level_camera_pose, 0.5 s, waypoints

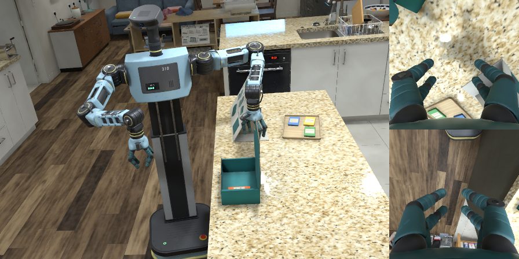R -318 880 1408, 0 100 0, 99 0 11, 26, tips 19 -21 131, 19 21 131, -19 21 131, -19 -21 131. L 202 932 1676, 0 100 -1, -66 0 75, 70, tips 19 43 131, 19 -43 131, -19 -43 131, -19 43 131. Base. Camera 1969, -5 46 88, 99 10 0
R421720602500600500599500511026t500500500i500500500m500500500r500500500 L551733669500600499434500575070t500500500i500500500m500500500r500500500 B500500500

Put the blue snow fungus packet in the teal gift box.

R420720602500600500599500511026t500501499 L586735684500600500410500543069r500501500 B500500499
